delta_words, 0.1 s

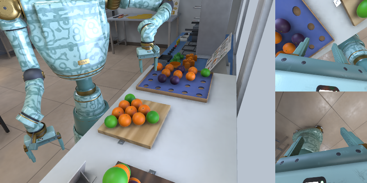R -436 618 516, 0 100 0, -87 0 -50, 110. L 33 405 874, 0 100 0, -98 0 -19, 68. Base. Camera 1385, -3 53 85, 100 6 0

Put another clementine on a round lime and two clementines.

R right 0 L right 38 down 6 away 44 ccw 1 B500500500
